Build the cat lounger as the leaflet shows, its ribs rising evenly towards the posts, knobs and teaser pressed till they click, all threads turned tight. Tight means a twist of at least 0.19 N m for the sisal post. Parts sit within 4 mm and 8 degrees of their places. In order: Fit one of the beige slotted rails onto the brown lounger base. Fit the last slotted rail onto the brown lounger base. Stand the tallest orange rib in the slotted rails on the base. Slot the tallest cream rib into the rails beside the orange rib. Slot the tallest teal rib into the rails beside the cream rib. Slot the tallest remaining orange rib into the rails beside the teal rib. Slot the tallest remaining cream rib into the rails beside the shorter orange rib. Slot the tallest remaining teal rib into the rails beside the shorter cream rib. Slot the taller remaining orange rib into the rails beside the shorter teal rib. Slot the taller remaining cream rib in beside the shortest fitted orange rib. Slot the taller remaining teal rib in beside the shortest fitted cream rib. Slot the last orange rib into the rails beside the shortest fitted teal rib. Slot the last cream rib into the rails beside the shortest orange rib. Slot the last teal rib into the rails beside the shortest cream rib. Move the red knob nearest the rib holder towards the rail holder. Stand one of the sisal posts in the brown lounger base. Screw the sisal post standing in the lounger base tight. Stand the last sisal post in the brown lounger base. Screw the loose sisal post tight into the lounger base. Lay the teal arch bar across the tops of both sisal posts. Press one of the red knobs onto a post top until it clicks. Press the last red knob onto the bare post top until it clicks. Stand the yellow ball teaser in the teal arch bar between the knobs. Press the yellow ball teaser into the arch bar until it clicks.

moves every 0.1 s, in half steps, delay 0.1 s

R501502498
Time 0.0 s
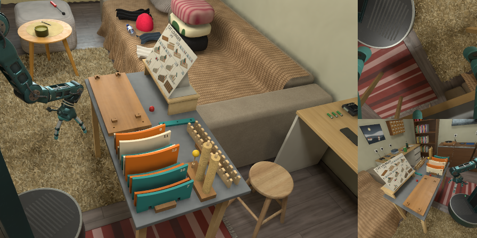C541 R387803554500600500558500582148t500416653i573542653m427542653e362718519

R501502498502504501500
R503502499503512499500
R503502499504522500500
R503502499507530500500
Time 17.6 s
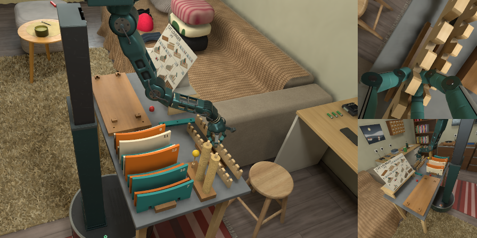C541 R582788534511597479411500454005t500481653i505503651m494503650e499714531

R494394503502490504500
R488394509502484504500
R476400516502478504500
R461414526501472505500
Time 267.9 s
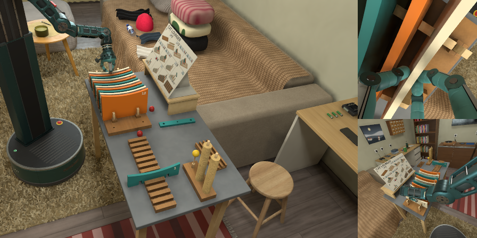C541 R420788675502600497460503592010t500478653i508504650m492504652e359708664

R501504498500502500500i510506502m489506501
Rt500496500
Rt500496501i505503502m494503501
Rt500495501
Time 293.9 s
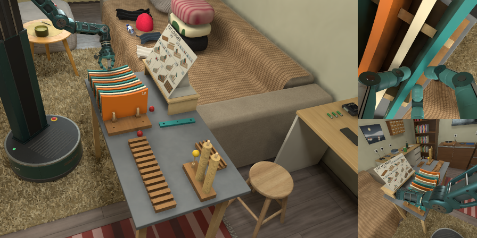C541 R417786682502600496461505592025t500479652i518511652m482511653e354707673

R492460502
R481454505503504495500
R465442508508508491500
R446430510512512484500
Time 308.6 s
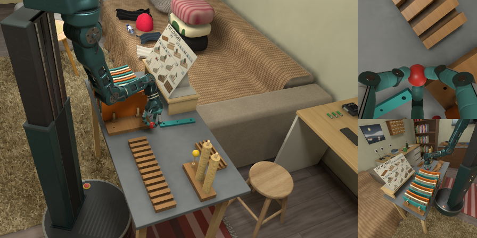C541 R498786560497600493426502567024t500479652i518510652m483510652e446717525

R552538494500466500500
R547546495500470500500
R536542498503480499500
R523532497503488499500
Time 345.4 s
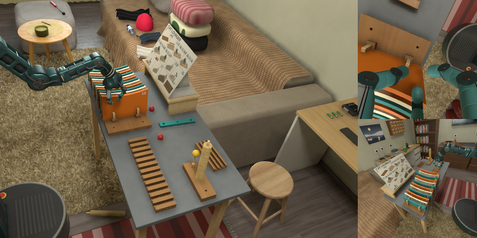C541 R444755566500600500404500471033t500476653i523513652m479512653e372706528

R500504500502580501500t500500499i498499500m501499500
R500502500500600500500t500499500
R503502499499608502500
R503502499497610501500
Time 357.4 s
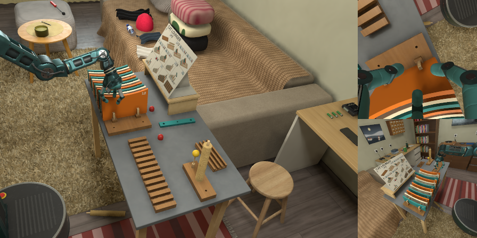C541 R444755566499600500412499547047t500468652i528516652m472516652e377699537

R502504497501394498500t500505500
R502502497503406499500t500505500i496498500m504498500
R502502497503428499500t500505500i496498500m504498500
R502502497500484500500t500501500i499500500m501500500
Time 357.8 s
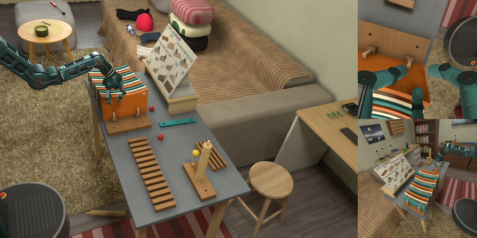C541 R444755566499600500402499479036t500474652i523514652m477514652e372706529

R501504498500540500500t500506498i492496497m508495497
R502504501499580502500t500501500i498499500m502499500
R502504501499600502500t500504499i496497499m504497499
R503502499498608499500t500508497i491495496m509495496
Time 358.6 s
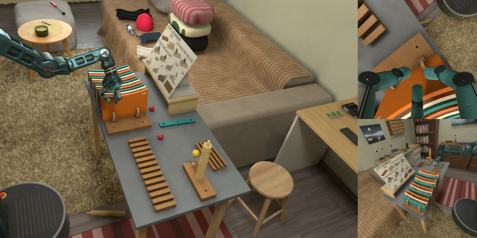C541 R444756566500600501436499577027t500477652i519511652m482511652e379696539

R504502498499572502500t500491500i509505500m491505500
R502502497500516500500
R501502498500460500500
R498504499500418500500
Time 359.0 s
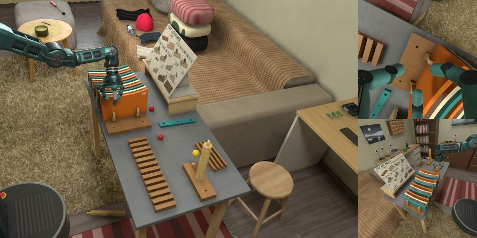C541 R444756566499600501463499593047t500468652i527516652m473516652e387686544

R501502498500400500500
R500502496501392498500
R502502497501390498500t500503500i498499500m502499500
R502504497503390499500t500505500i496498500m504498500
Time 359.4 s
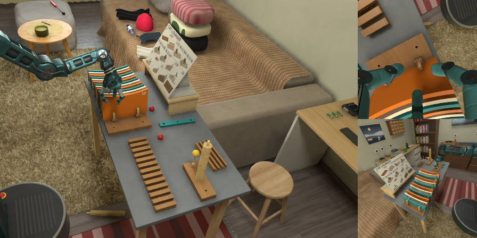C541 R444755566499600500412499547048t500468653i528516652m472516652e377699537

R504504498503394499500t500505500
R502502497501406498500t500505500i496498500m504498500
R501502498501430498500t500505500i496498500m504498500
R501504498500484500500i496498500m504498500
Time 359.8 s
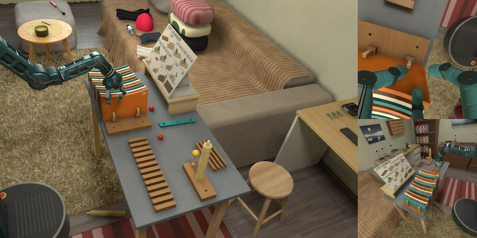C541 R444755566499600500402499479037t500474652i524514652m476514652e372706529

R501504498500540500500t500502499i498499499m503499499
R501504498500580500500t500508497i491495496m509495496
R503502499500600500500t500501500i499499500m501499500
R503502499499608502500t500504499i495497499m505497499
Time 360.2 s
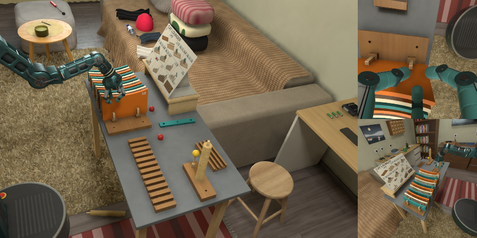C541 R444756566499600501400499509023t500481651i518510650m483510650e372705530

R503502499499610502500t500496501i503502502m497502502
R503502499497610501500t500496501
R504500500497608501500t500494502i505503502m495503502
R503500499498594499500t500491501i508505501m492505501
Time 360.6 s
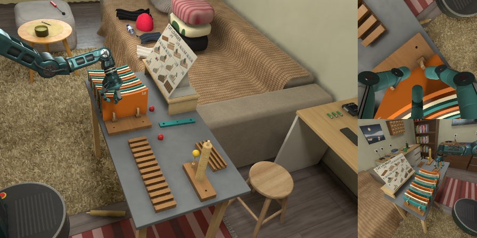C541 R444756566499600501436499577028t500477652i519511652m481511652e379696539

R503500499500576500500t500491500i508505500m492505500
R501502498499544502500
hold
R501504498500502500500
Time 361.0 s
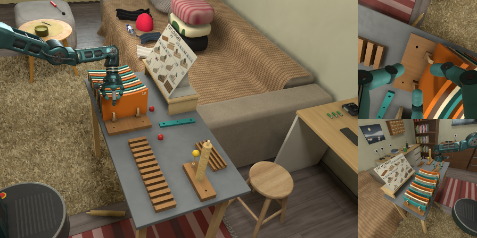C541 R444755566499600500476500597047t500468652i527516652m473516652e388683545

hold
hold
R503502499500472500500
R503502499500442500500
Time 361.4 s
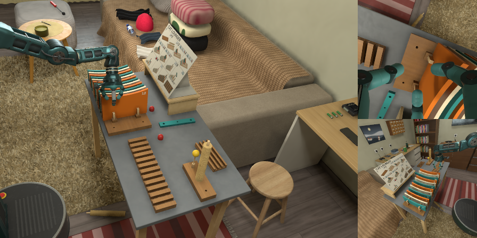C541 R444755566500600500475499597048t500468652i528516652m472516652e389683545

R501504498502414501500
R499502497502400501500
R500504496501392498500
R502504497501390498500t500502500i498499500m502499500
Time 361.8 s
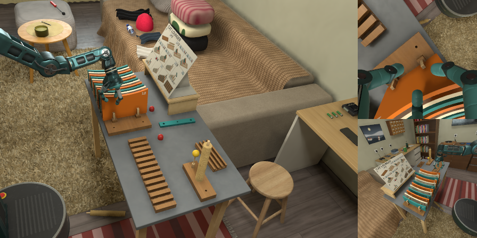C541 R444755566498600500423498563048t500468652i528516652m472516652e380696539

R502504497501390498500t500505500i496498500m504498500
R502502497501394498500
R502502497501406498500t500505500i496498500m504498500
R504502498503428499500t500505500i496498500m504498500
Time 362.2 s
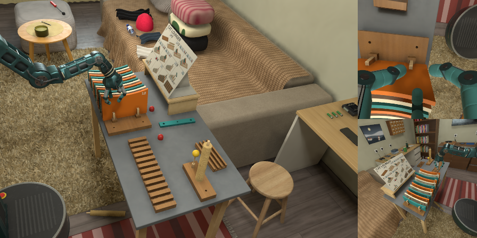C541 R444755566499600500400499493040t500472652i525514652m475514652e372705530

R502504497502484501500i496498500m504498500
R501504498500540500500t500502499i497498499m503498499
R500504500500580500500t500508497i489494496m511494496
R502502501500600500500t500501500i499499500m501499500
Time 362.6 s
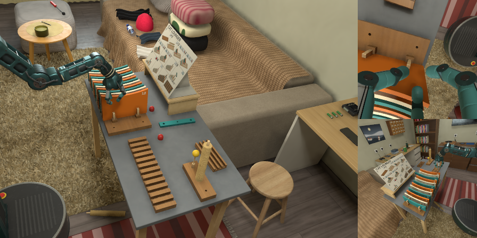C541 R444756566499600500400499492030t500477652i520512652m480512652e372706528

R503502499499608502500t500505499i494497498m506496498
R503502499497610501500t500496502i504502502m496503502
R503502499497610501500
R503500499497608501500t500494501i506503502m494504502
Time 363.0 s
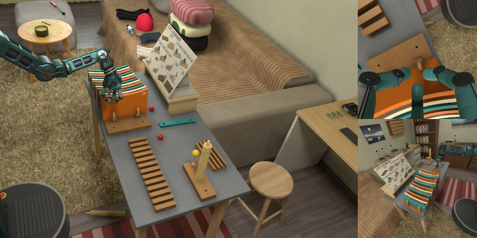C541 R444756566499600501422499563023t500479652i517510651m483510651e377699536

R503500499499594502500t500491500i509505501m491505501
R503500499500570500500t500491500i508505500m492505500
R502502497500516500500
R501502498500462500500i503502500m497502500
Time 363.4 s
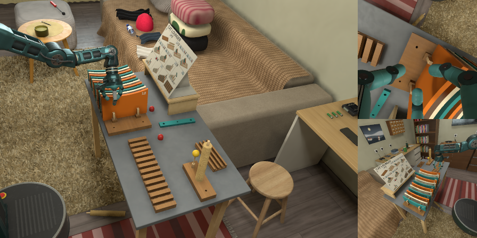C541 R444755566500600501470499595044t500469652i526515652m474515652e387686544

R501504498500420500500
R501502498500400500500
R499502497501392498500
R501502498501390498500t500503500i498499500m502499500
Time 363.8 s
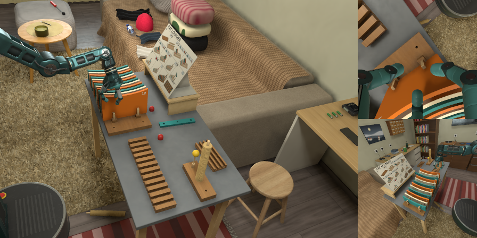C541 R444755566499600500423499564048t500468652i528516652m472516652e380695539

R502504497501390498500t500505500i496498500m504498500
R502504497503392499500
R502504497503406499500t500505500i496498500m504498500
R504502498501430498500t500505500i496498500m504498500
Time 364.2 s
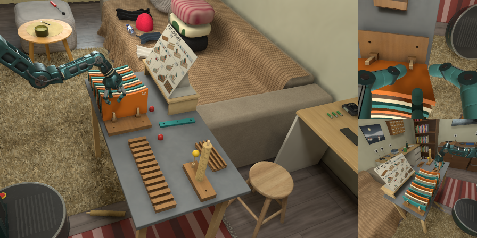C541 R444755566499600500400499492039t500472652i524514652m475514652e372705530

R502502497500484500500i496498500m504498500
R501504498500538500500t500505498i493496497m507496497
R500504500499580502500t500501500i499499500m501499500
R502502501499600502500t500504499i495497499m505497499
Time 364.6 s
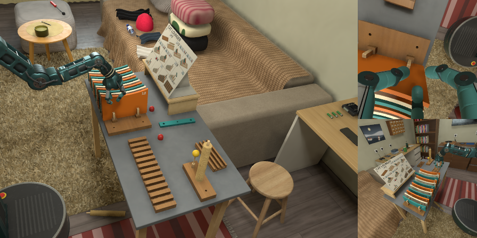C541 R444756566499600500400499492026t500478651i519511651m481511651e371706528

R503502499500608500500t500508497i490494496m510494496
R503502499498610499500t500498501i502501501m498501501
R503502499497610501500m495503502
R503500499499608502500t500493502i508505503m492505503
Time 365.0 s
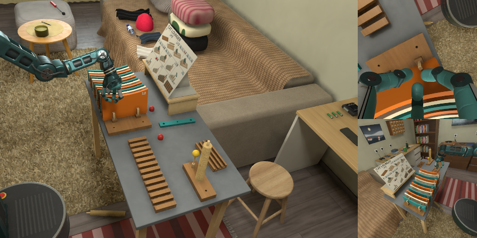C541 R444756566499600501422499563020t500481651i515509650m485509651e376699536

R503502499499594502500t500491500i509505501m491505501
R504502498497570501500t500491500i508505500m491505500
R502500497498516499500
R501502498500462500500
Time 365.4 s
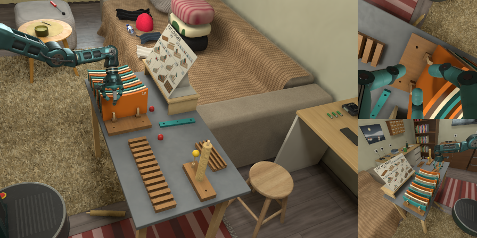C541 R444756566499600500470500595043t500470652i526515652m474515652e387685544

R498504499502420501500
R501502498502398501500
R499502497501392498500
R502504497501390498500t500503500i498499500m502499500
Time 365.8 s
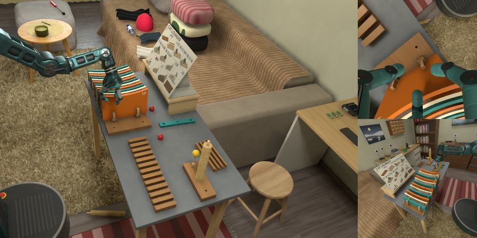C541 R444755566498600500423499563047t500468652i528516652m472516652e380696539

R502504497501390498500t500505500i496498500m507496500
R502502497501394498500m504498500
R502502497503406499500t500505500i496498500m504498500
R504502498503428499500t500504500i496498500m504498500
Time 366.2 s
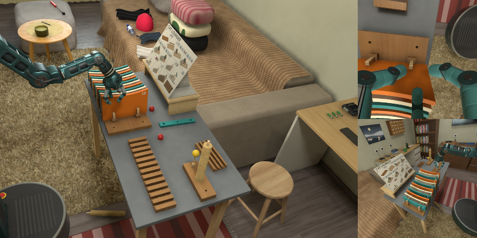C541 R444755566499600500400499492038t500473652i524514652m476514652e372705530

R504504498500484500500
R501504498500540500500t500505498i494496498m506496498
R500504500500580500500t500501500i499499500m501500500
R500502500500600500500t500504499i496497498m505497498
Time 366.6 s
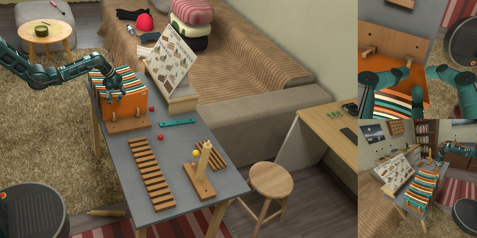C541 R444756566499600501400499492027t500478651i519511651m481511651e372706528

R503502499499608502500t500508497i491495496m510494496
R503502499499610502500t500498501i501501501m498501501
R503502499497610501500
R503502499497608501500t500492502i507504503m492505503
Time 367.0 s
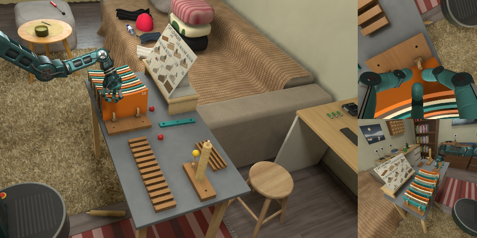C541 R444756566499600501422498563020t500480651i516509650m485509651e377699536

R503500499497594501500t500491500i509505501m491505501
R504500498497572501500t500491500i509505500m491505500
R502500497500516500500
R501502498502460501500i503502500
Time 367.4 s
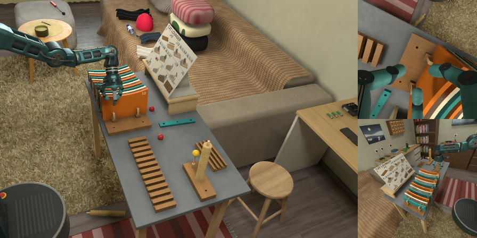C541 R444755566499600500470500596044t500469652i526515652m474515652e387685544

R498506499502418501500
R501502498501400498500
R500502496501392498500
R502502497501390498500t500503500i498499500m502499500
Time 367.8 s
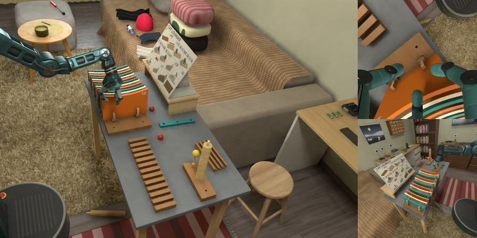C541 R444755566499600501423499564048t500468652i528516652m472516652e379696539

R502504497501390498500t500505500i496498500m507496500
R502504497501394498500m504498500
R502502497501406498500t500505500i496498500m504498500
R503502499501428498500t500505500i496498500m504498500
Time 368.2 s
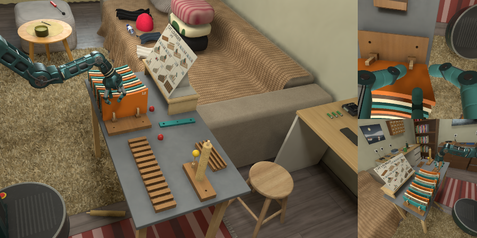C541 R444755566499600500400499492039t500473652i524514652m476514652e372705530

R501504498500484500500
R501504498502540501500t500503499i496498499m504498499
R501504498501580503500t500508497i490494496m510494496
R503502499499600502500t500501500i499500500m501499500
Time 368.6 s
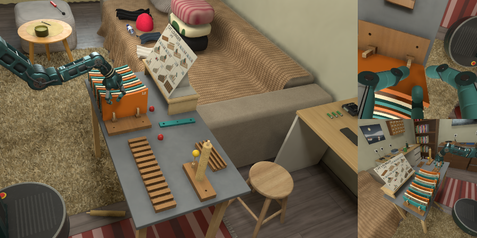C541 R444756566499600501400499492028t500478652i520512652m481511652e371706528

R503502499497610501500t500497501m497501501
R503502499498610499500m495503502
R503502499498610499500t500498501i502501501
R503500499497608501500t500496501i504502501m496502501
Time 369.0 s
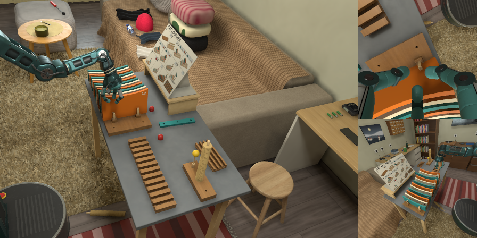C541 R444756566499600501422499563029t500477652i520511652m481511652e377699536

R503500499499594502500t500491500i508505500m492505500
R503500499499574502500i508504500
R502502497499544502500i505503500m495503500
hold
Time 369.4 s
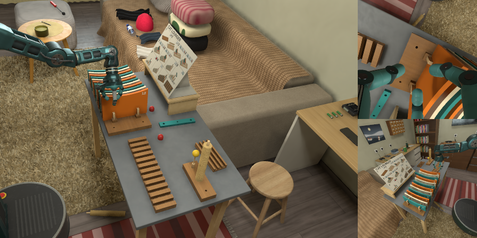C541 R444755566499600501473499596045t500469652i527515652m474515652e387685544

R501504498500502500500
hold
R500502500500500500500
R503502499
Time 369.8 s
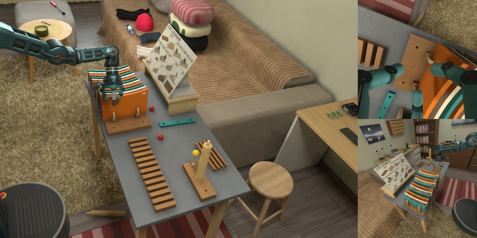C541 R444755566499600500476499597047t500468652i528516652m472516652e389683545

R503504499
hold
hold
hold
R501502498500472500500
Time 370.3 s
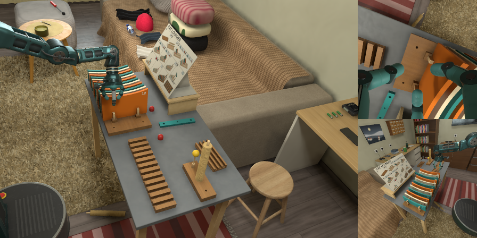C541 R444755566499600500476499597047t500468652i528516652m472516652e389682545

R503502499500442500500
R501504498500414500500
R501502498503400499500
R499504497503392499500
